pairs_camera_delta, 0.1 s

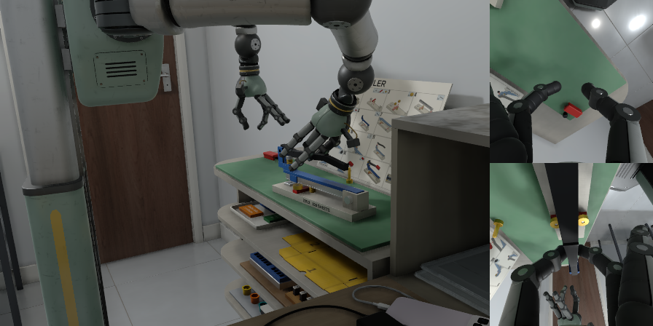R 172 -21 1201, -28 71 65, -84 15 -53, 7, tips 0 -12 144, 23 84 143, 0 13 146, -23 82 144. L 24 -116 1471, 7 97 25, -91 -5 42, 27, tips 0 23 145, 23 -103 129, 0 -21 146, -23 -101 131. Base. Camera 1203, -6 -97 -25

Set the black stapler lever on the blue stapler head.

R: position x=+1 y=+7 z=+1 rotation rx=+4.1 ry=-0.9 rz=+2.5 grip=-7 thumb thumb_x=+0 thumb_y=+20 thumb_z=-11 index index_x=+0 index_y=+5 index_z=-4 middle middle_x=+0 middle_y=-34 middle_z=-21 ring ring_x=+0 ring_y=+0 ring_z=+0 | L: position x=+0 y=+0 z=+0 rotation rx=+0.1 ry=+0.0 rz=+0.0 grip=+1 thumb thumb_x=+0 thumb_y=+0 thumb_z=+0 index index_x=+0 index_y=+0 index_z=+0 middle middle_x=+0 middle_y=-1 middle_z=+0 ring ring_x=+0 ring_y=-2 ring_z=-2 | base forward=+0 left=+0 turn_left=+0.0
